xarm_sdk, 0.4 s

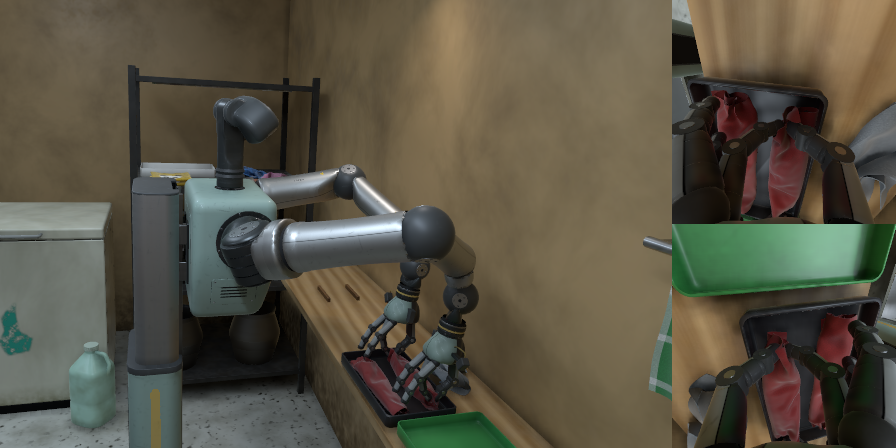R 473 -286 42, -18 0 -98, -98 -1 18, 0, tips 0 -11 145, 23 78 145, 0 7 146, -23 78 145. L 470 -64 42, -18 0 -98, 98 0 -18, 0, tips 0 11 144, 23 -78 145, 0 -6 145, -23 -78 145. Base. Camera -122 -1311 691, 31 92 -23, 95 -30 6
right.set_servo_cartesian([472.5, -285.9, 42.1, 169.4, 0.3, -89.8])
right.set_gripper_position(0)
right.move_thumb(0.0, -10.6, 145.0)
right.move_index(23.0, 77.9, 144.8)
right.move_middle(0.0, 6.8, 145.8)
right.move_ring(-23.0, 78.2, 144.6)
left.set_servo_cartesian([470.0, -64.5, 41.9, -169.6, 0.1, 89.9])
left.set_gripper_position(1)
left.move_thumb(0.0, 11.3, 144.0)
left.move_index(23.0, -77.7, 144.6)
left.move_middle(0.0, -6.5, 145.0)
left.move_ring(-23.0, -77.7, 145.0)
base.move(0.0, 0.0, 0.0)

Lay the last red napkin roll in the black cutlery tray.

right.set_servo_cartesian([469.7, -285.8, 39.7, 168.9, 0.3, -89.7])
right.move_thumb(0.0, -1.3, 140.9)
right.move_index(23.0, 78.3, 144.7)
right.move_middle(0.0, -5.8, 139.8)
right.move_ring(-23.0, 78.2, 144.2)
left.set_servo_cartesian([466.9, -64.5, 38.8, -169.0, 0.2, 89.9])
left.set_gripper_position(0)
left.move_thumb(0.0, 3.6, 140.9)
left.move_index(23.0, -78.2, 144.6)
left.move_middle(0.0, 3.8, 140.5)
left.move_ring(-23.0, -77.4, 145.1)
base.move(0.0, 0.2, 0.0)
